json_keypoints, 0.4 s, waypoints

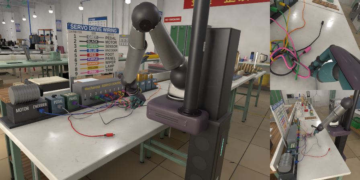R 350 9 33, 36 -7 -93, -17 -99 0, 0, tips 15 39 125, 24 49 125, 7 51 127, -10 43 56, -22 42 51. Base. Camera -340 811 403, 63 -74 -25, -75 -66 4
{"arm": {"points": [305.9, 17.3, 144.6, 351.4, 19.3, 33.1, 348.0, -0.4, 33.1], "thumb": [14.9, 38.8, 125.5], "index": [23.6, 49.3, 125.4], "middle": [6.7, 51.3, 126.6], "ring": [-10.5, 42.9, 56.0], "little": [-21.8, 41.6, 51.1]}, "base": [0.0, 0.0, 0.000]}

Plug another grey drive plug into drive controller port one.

{"arm": {"points": [304.9, 17.2, 143.0, 351.2, 19.2, 31.8, 347.6, -0.7, 31.8], "thumb": [16.2, 55.3, 119.9], "index": [22.3, 44.4, 123.4], "middle": [5.8, 43.9, 122.4], "ring": [-10.6, 42.5, 56.2], "little": [-21.1, 40.9, 51.6]}, "base": [0.1, 0.0, 0.000]}
